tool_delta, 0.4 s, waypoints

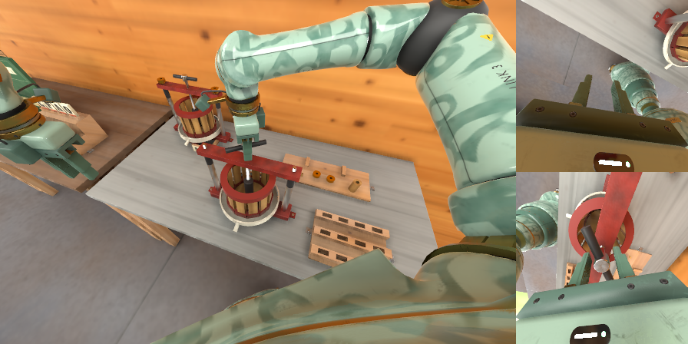R -31 323 336, 0 100 1, -18 -1 98, 40. L -391 297 236, 0 100 0, 100 0 -10, 36. Base. Camera 1391, 0 78 63, 100 0 0

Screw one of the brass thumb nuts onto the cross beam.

R501500484500500500500 L500500500 B500500500
